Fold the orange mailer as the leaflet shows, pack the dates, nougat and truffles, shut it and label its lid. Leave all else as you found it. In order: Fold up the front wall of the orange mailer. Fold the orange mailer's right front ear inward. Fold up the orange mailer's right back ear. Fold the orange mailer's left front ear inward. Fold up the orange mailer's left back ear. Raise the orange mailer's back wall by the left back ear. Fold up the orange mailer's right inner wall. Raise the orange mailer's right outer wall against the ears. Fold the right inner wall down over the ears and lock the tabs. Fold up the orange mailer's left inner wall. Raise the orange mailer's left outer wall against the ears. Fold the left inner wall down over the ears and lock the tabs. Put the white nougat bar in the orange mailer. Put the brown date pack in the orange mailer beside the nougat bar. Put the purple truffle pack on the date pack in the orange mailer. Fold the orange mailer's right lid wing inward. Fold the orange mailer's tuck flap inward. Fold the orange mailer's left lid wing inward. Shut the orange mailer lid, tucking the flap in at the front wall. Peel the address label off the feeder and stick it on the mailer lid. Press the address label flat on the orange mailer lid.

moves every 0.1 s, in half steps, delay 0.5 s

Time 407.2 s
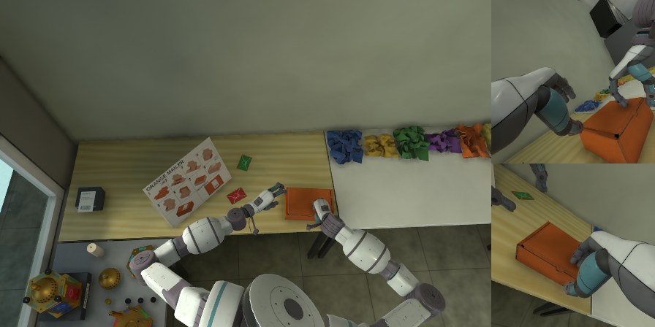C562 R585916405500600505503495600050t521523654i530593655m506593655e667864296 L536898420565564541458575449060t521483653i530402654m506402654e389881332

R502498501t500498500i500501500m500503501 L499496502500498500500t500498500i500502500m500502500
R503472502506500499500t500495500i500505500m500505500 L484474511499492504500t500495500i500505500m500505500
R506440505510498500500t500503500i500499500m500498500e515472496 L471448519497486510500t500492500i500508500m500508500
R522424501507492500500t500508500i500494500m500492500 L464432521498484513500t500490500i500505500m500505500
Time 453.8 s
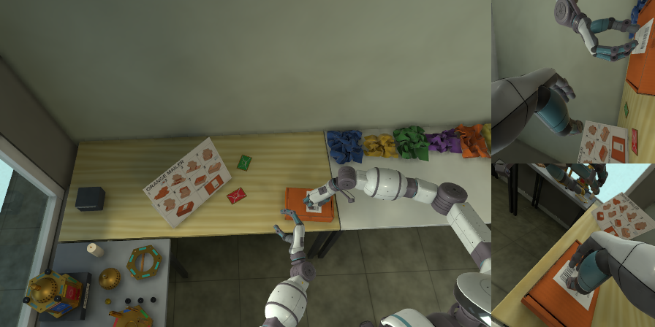C562 R583915417500600500401500484024t521535653i530580654m506580654e718860399 L536885386435529570454558433060t521482653i530402655m506402655e508840235

hold
Rt500500501m499500501
hold
hold
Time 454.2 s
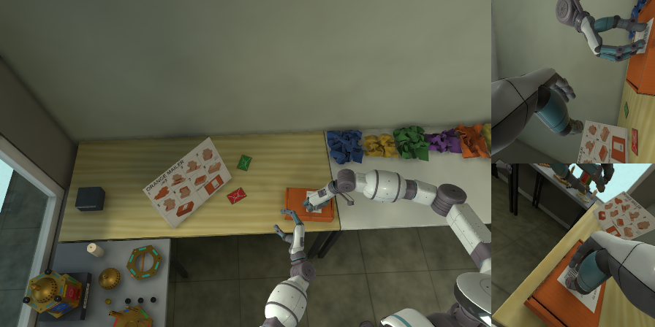C562 R583917416500600500401500484024t521536653i530580654m506580654e718860399 L536885386435529570454558433060t521482653i530402655m506402655e508840235

R502508501
R501506506m500501500
R501506516
R502504524
R503504520
hold
R500506503
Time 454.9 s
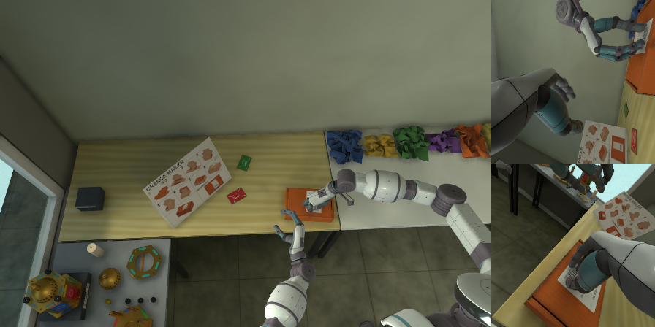C562 R583917416500600500401500484024t521536654i530580654m505580655e717860399 L536885386435529570454558433060t521482653i530402655m506402655e508840235

R500500500t497499499m501500500
hold
hold
Rt500499500
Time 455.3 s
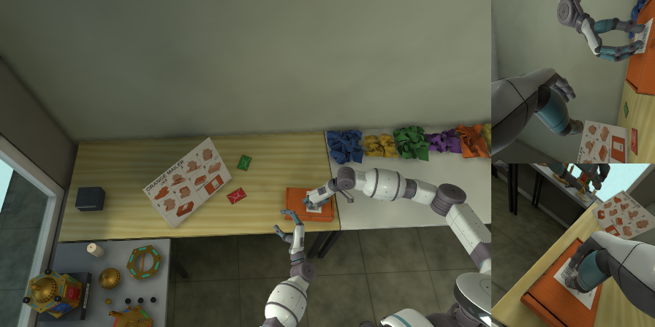C562 R583917419500600500401500484023t523536654i530580654m505580655e717860399 L536885386435529570454558433060t521482653i530402655m506402655e508840235

Rt501500500
hold
R499502502
R498506503 L500500497
R498508503
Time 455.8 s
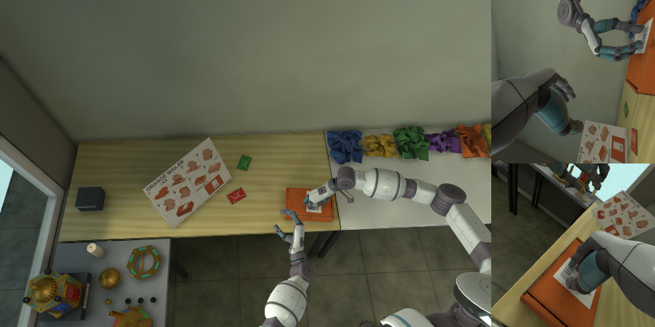C562 R583917419500600500401500484024t521535653i530580654m506580655e717860399 L536885386435529570454558433060t521482653i530402655m506402655e508840235

Rm499500500
R500506500
hold
hold
Rt499501501
